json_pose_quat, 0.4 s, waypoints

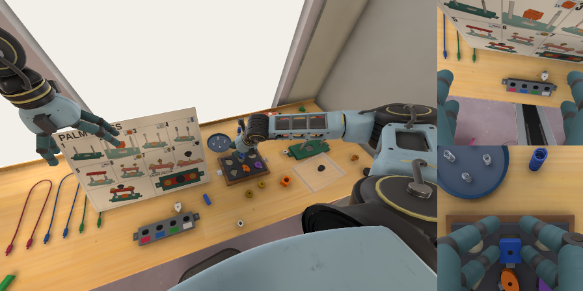R 458 -293 67, 34 -4 -94, -12 -99 0, 19, tips 19 -18 131, 19 18 131, -19 19 131, -19 -19 131. L 477 154 318, 0 0 -100, 0 -100 0, 112, tips 19 66 131, 19 -66 131, -19 -66 131, -19 66 131. Base. Head -25 52. Camera 122 -32 632, 56 -26 -79, -42 -91 0
{"right": {"position": [0.458, -0.293, 0.067], "rotation": [0.011, 0.983, -0.059, 0.171], "gripper": 0.019, "thumb": [0.019, -0.018, 0.131], "index": [0.019, 0.018, 0.131], "middle": [-0.019, 0.019, 0.131], "ring": [-0.019, -0.019, 0.131]}, "left": {"position": [0.477, 0.154, 0.318], "rotation": [0.001, -1.000, 0.000, 0.001], "gripper": 0.112, "thumb": [0.019, 0.066, 0.131], "index": [0.019, -0.066, 0.131], "middle": [-0.019, -0.066, 0.131], "ring": [-0.019, 0.066, 0.131]}, "base": [0.000, 0.000, 0.000], "head": [-0.436, 0.908]}

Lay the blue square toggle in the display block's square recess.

{"right": {"position": [0.458, -0.292, 0.052], "gripper": 0.020, "index": [0.019, 0.017, 0.131], "middle": [-0.019, 0.010, 0.129], "ring": [-0.019, -0.011, 0.129]}, "left": {"position": [0.478, 0.154, 0.318]}}
